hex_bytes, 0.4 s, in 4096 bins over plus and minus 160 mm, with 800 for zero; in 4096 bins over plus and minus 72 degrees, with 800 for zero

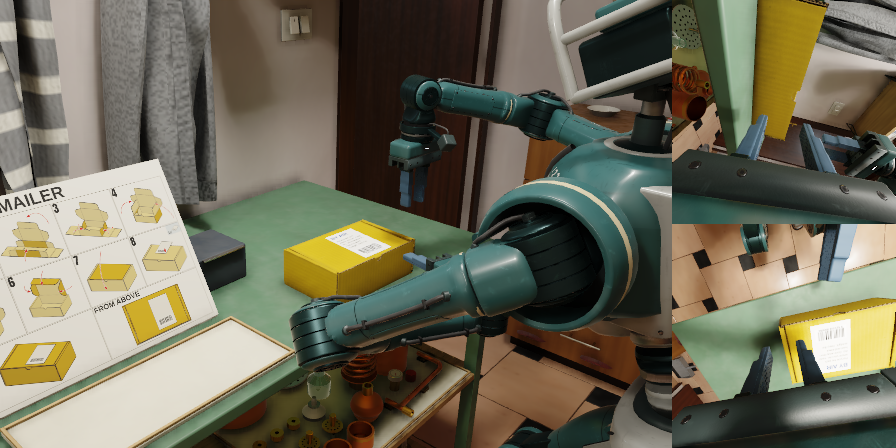R 162 432 1182, 0 100 -1, -69 -1 -73, 33. L 152 533 1058, -50 9 86, -5 -100 7, 44. Base. Camera 1359, 1 38 92, 100 -2 0

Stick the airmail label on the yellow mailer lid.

84F71579A800800800B437FD8027FC80080080098F800800800
